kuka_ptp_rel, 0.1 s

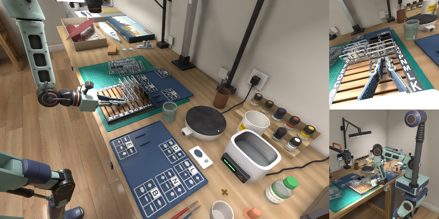R joints -45 64 -6 133 35 -73 16, 488 167 827, 89 0 -46, 1 -100 0, 11. Torso joints 398. Base. Camera 335 -426 1338, 42 60 -68, 85 -52 6

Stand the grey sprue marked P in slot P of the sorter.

GRIP(14.6)
